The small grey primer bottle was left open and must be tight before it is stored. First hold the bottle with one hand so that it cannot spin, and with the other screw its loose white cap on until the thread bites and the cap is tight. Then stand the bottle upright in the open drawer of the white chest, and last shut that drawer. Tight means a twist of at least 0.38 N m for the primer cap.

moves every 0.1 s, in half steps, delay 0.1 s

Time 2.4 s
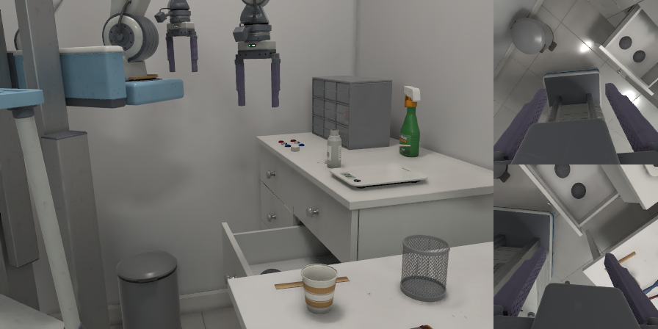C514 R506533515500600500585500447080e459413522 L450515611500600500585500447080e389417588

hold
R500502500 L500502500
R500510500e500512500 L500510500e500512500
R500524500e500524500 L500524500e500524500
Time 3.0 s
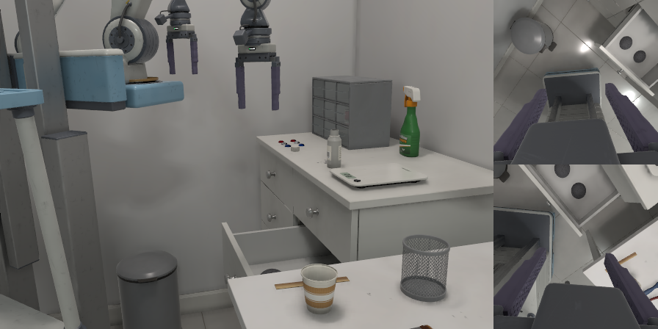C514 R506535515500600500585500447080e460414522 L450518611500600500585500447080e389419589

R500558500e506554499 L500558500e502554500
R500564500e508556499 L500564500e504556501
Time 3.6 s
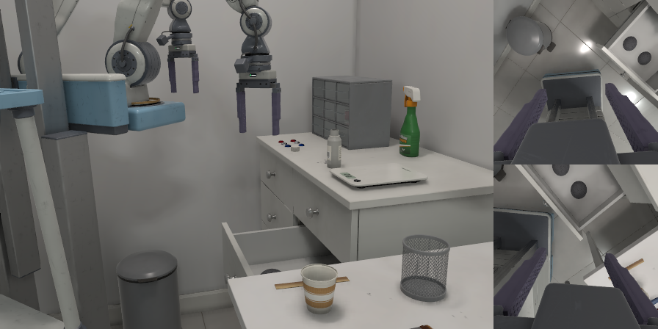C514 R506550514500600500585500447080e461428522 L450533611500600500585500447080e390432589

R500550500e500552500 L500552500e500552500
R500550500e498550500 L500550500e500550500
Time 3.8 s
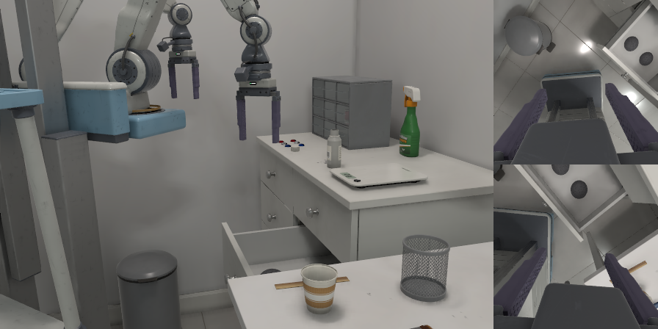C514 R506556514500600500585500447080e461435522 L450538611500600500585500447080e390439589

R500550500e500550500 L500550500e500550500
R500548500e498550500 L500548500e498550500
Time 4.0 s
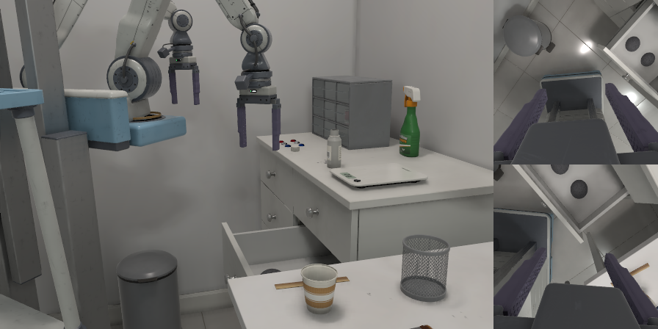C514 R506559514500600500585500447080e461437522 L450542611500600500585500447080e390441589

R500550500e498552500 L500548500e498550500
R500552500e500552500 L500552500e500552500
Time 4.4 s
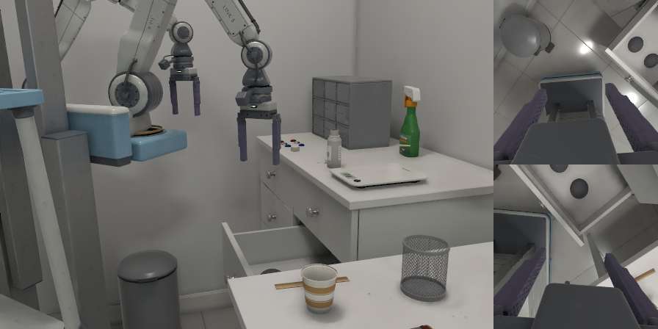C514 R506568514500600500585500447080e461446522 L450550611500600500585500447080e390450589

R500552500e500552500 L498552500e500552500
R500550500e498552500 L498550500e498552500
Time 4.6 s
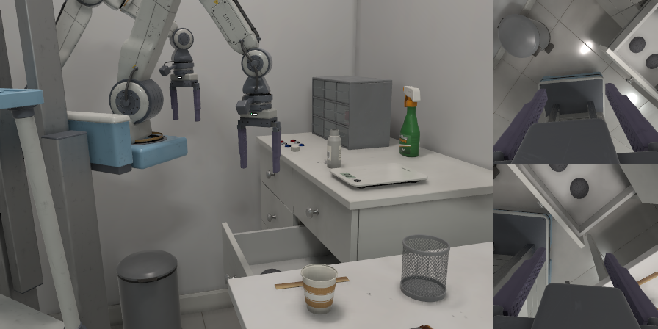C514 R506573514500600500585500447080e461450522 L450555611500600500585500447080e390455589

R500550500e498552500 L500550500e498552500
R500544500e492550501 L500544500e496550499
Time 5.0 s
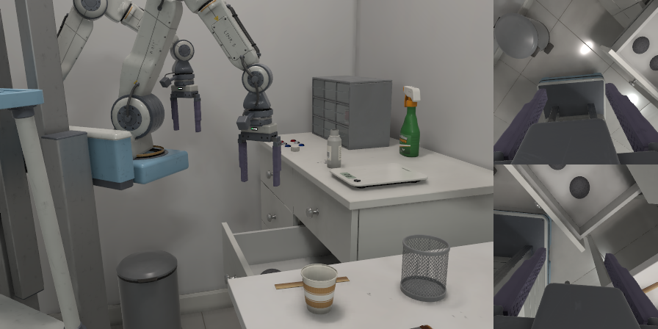C514 R506581515500600500585500447080e461459522 L450563611500600500585500447080e389463589

hold
hold
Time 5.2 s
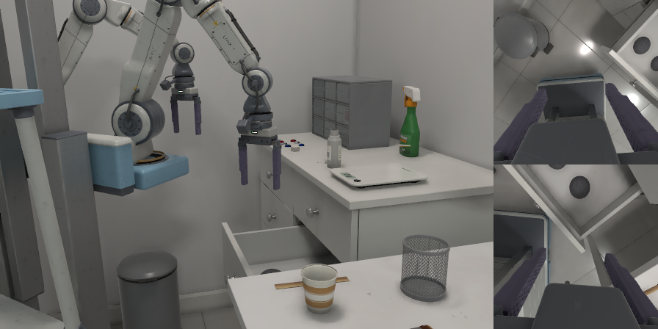C514 R506582515500600500585500447080e459462522 L450565611500600500585500447080e389467588

hold
R502500512500494500500 L502504498502510496500
R507496527498486500500 L507506495503522492500
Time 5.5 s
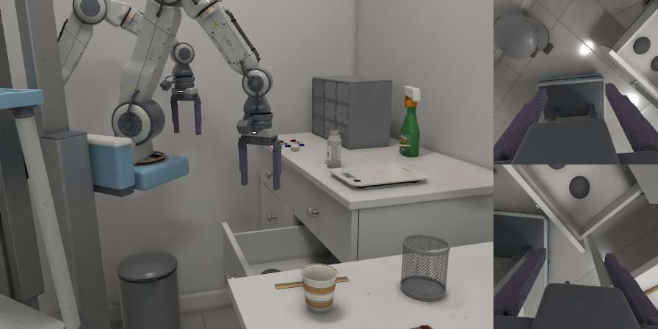C514 R506582515500600500585500447080e459463522 L450565611500600500585500447080e389467588

R512490550498474498500 L513506494505530489500
R517486569496466498497 L517506492506534487500
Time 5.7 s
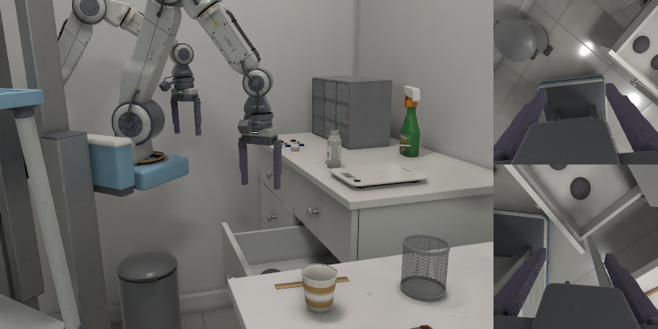C514 R507582516500600500586500450080e459463523 L450565611502600501582499443080e388467588

R522484583496460498500 L520508488508534483500
R523484590496456498500 L522508487508536483500
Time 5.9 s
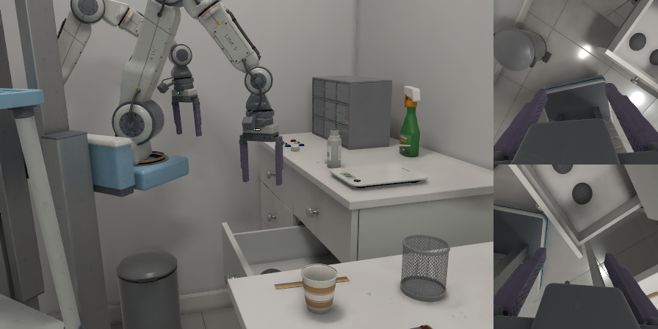C514 R508581522501600499591499458077e459462525 L452566610506600502576497435080e388466587

R525484592496454498500 L526510483510536481500
R523482592496454498497 L531512482512536481500
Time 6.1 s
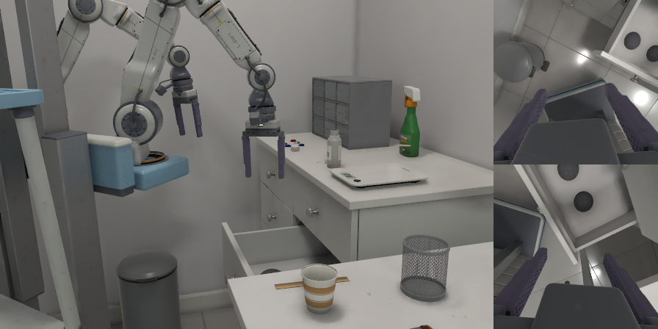C514 R510580529502600498595498470077e459462528 L453567609511599504569495427080e386466586

R525482592496454498500 L533514480513536479500
R525482592496454498500 L533514478513538479500
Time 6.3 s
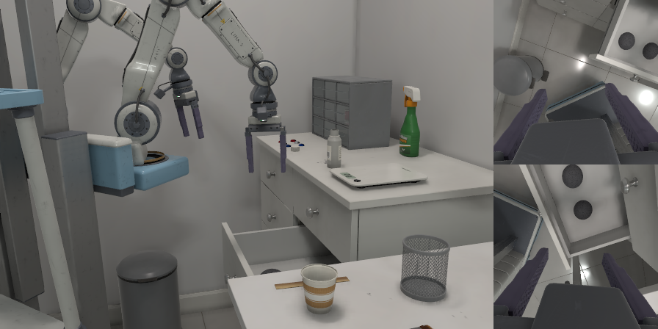C514 R512578537503600496599497484074e459463531 L456568608517598506560494420080e386465585

R525484592496454498500 L533514478515538478500
R523482592496454498497 L535512478515536478500
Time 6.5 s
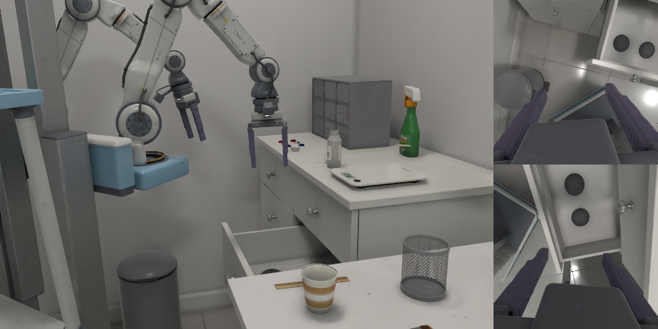C514 R514577545504600495600496498074e460463534 L459569606524597507550494414080e386465585

R523482592496454498500 L535512476517536476500
R523482592496454498500 L537512477517534476500
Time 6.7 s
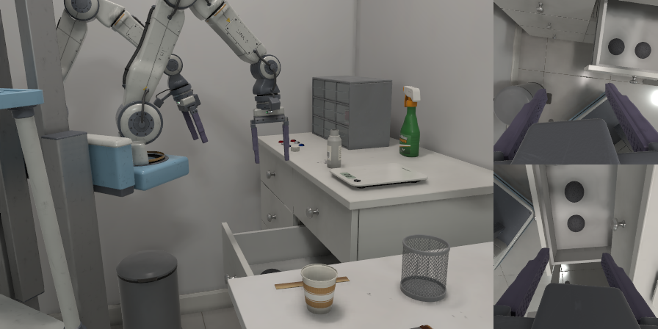C514 R516575553505600495599495511071e460464537 L462570604531595509540495408080e386465584

R525482592498454498500 L535514476515528476500
R525482592498454498497 L535512476511522475500
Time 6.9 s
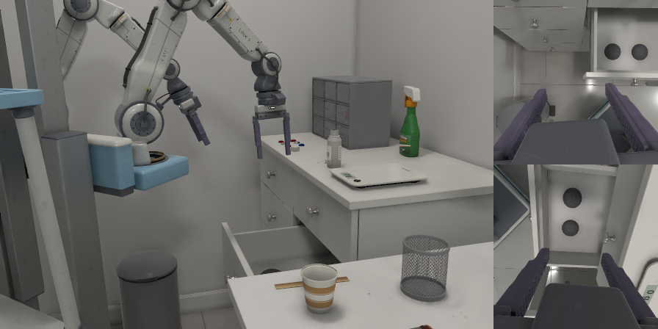C514 R518574561507600494597495525071e461465540 L465571602539592510530498405080e386465583

R524484594497454496500 L535512476509516473500
R524486594497456496500 L535510476507510473500
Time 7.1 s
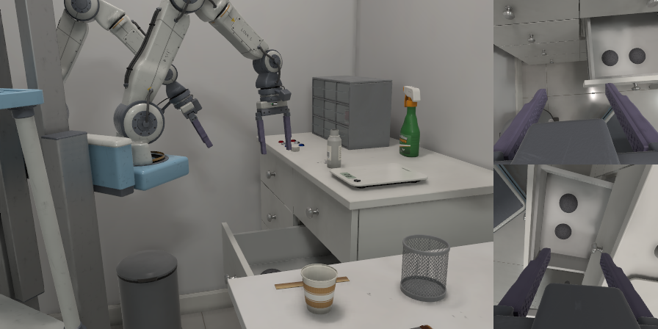C514 R520572569508600494592495538068e463466543 L468572600546588510523499403080e387465582

R524486594496456498500 L535512476506508472500
R525488592496454498500 L535512476504506472500
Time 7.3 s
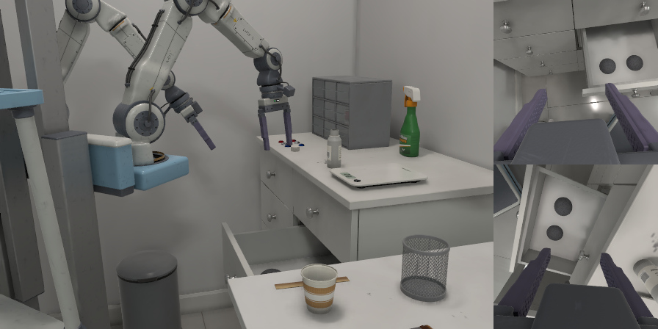C514 R522571577510599494586494551068e464467547 L471573598553584510519500402080e388466582

R525492592496454498500 L536512474504506472500
R525494592496454498496 L534510474504506472500
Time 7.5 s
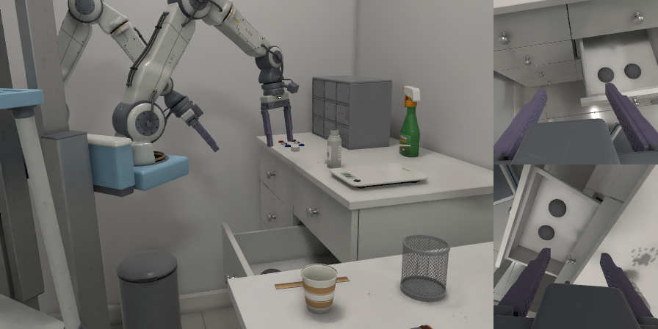C514 R525570585511599494578494562068e466469551 L474574596560579510517500401080e390467582

R524496594496454498500 L534510474504508472500
R522498594496454498500 L533510476503506474500
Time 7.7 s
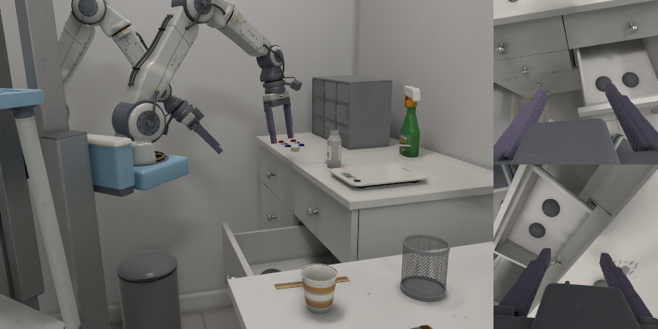C514 R527569593513599495569495572064e468472555 L477575594567574510515500401080e393468581

R522502594497454496500 L533510476503506474500
R525504592497454496500 L533510476503506474500
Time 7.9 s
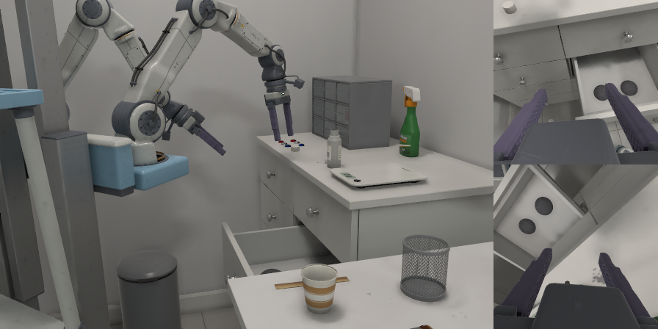C514 R529569601514599495558495581064e470475560 L480576592573568509513500401080e396470581

R524508594496454498500 L531510478503506476500
R524510594496454498496 L529508479503506476500
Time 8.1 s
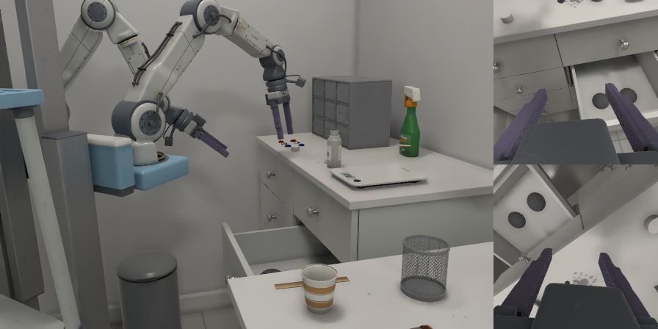C514 R531569609516599496547496588064e471478564 L483577590578562509512500401080e400472580

R524512594496456498500 L524506483503504478500
R522514594496456498500 L520504486501504480500
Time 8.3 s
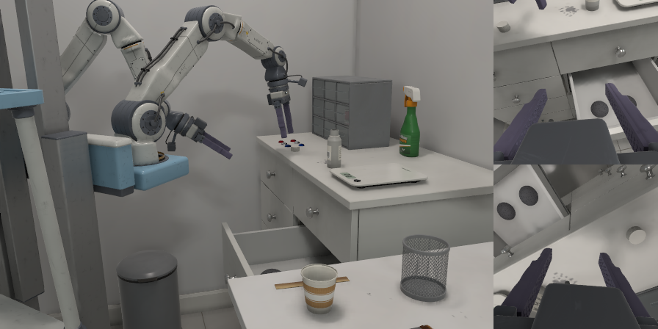C514 R533570617517599497534497594060e473483569 L486578588582557508510500400080e403475580

R524518594496454498500 L515502490501502480500
R523520592497454496500 L511502491500502482500
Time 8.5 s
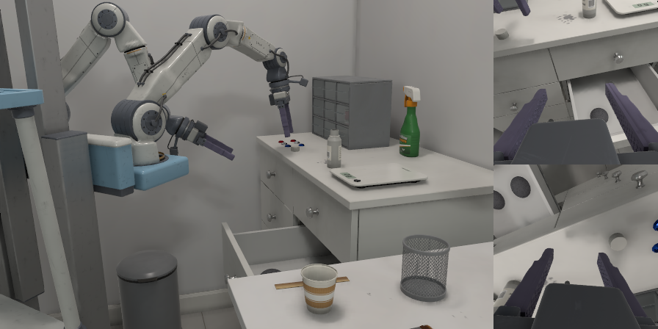C514 R535571625518598498521498598060e476489574 L488578587585551508509500400080e406477580

R520520579499460496500 L509500491502502484500
R516516565498468498497 L507500493502502486500
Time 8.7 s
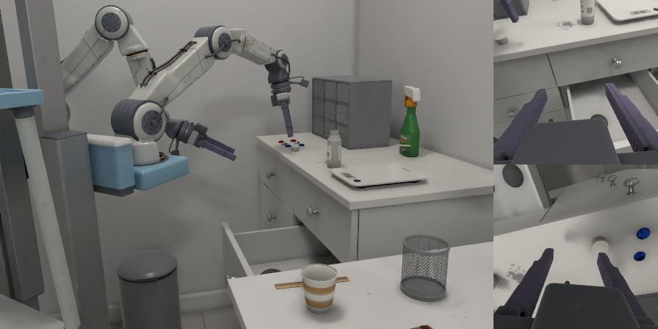C514 R537573633519598499507499600060e478496579 L489578586588547507508500400080e409479580

R511510540498480498497
hold
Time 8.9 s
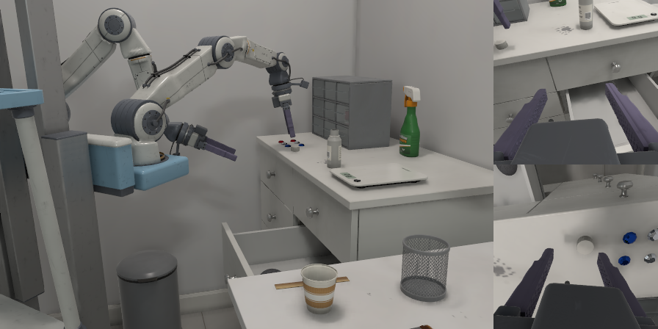C514 R538574639520598501497500600059e479502583 L490578585590543507507500400080e410481579

R501500506
R500500502502500500500
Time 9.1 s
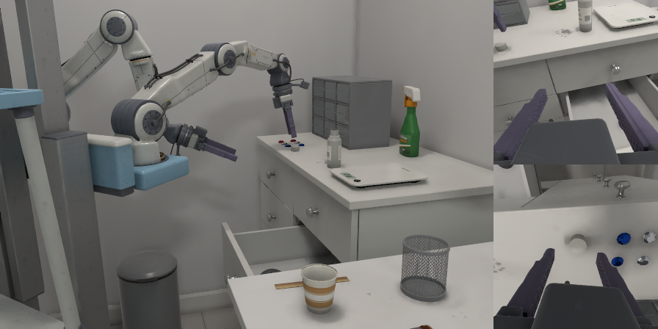C514 R539575642520598501493501600057e480506584 L490578585591541507507500400080e411482579

hold
hold
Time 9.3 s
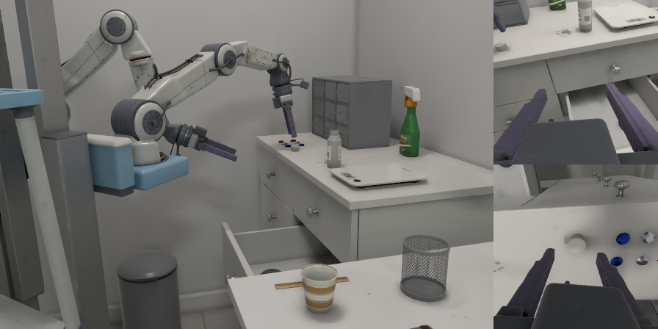C514 R539575642520598501492500600057e480506584 L490578585591541507507500400080e411482579

hold
hold
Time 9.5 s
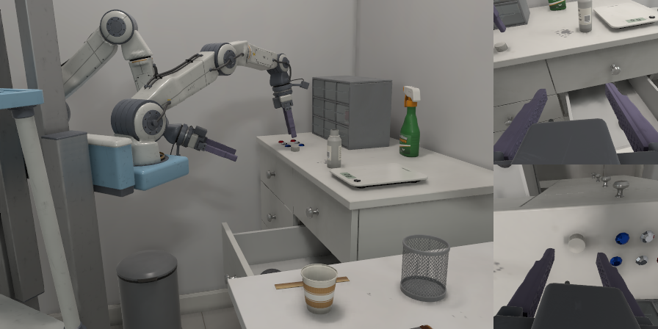C514 R539575642520598502492500600057e480506584 L490578585591541507507500400080e411482579

R504520501500500500497
R510540503500500498494
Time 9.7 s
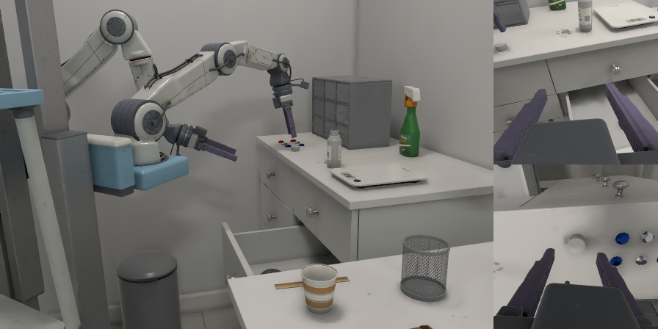C514 R539575642520598502492500600056e480506584 L490578585591541507507500400080e411482579

R514558504
R514558504501500496497
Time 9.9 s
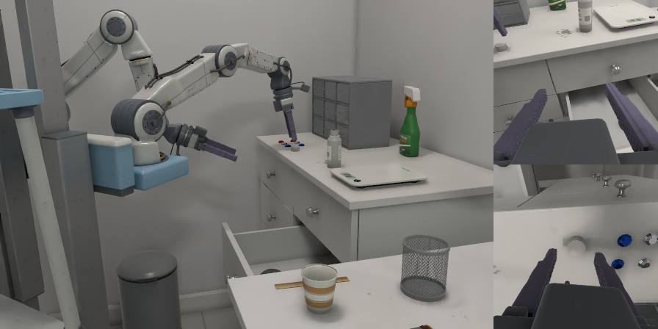C514 R540579642520598502492500600051e480507585 L490578585591541507507500400080e411482579

R510546501
R508532501
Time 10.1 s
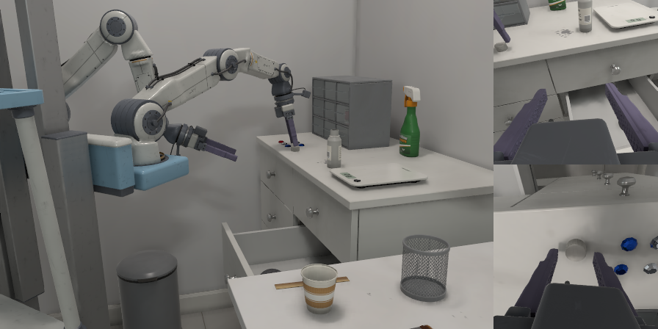C514 R541584642521598502493500600048e481509585 L490578585591541507507500400080e411482579

hold
R502508500
